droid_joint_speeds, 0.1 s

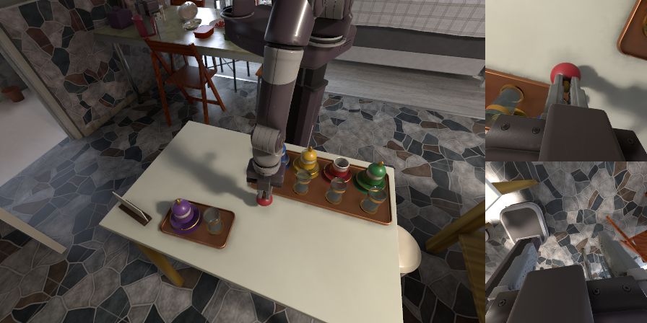R joints 53 12 33 99 0 36 -53, 278 -473 1099, 0 0 -100, 0 -100 0, 94. L joints 18 54 33 76 1 17 13, 440 311 874, -1 -1 -100, 54 -84 0, 12. Torso joints 857. Base. Camera 733 551 1433, -44 -50 -74, -72 69 -4

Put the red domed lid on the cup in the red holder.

[0.00, 0.00, 0.00, 0.00, 0.00, 0.00, 0.01, 0.00, 0.28, -0.73, 0.25, 0.71, 0.09, -0.28, 0.13, 0.93, -0.001, 0.000, 0.000, 0.00]
